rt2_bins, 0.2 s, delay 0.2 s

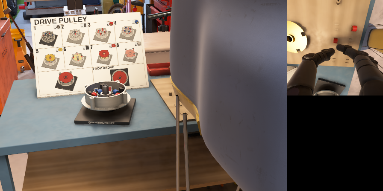R 544 -84 79, 0 -1 -100, -100 7 0, 51, tips 0 -12 177, 15 13 178, -15 109 169. Camera -428 410 534, 87 -26 -42, -30 -95 -2

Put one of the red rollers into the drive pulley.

0 128 125 119 128 128 128 170 128 128 128 128 128 128 128 128 128
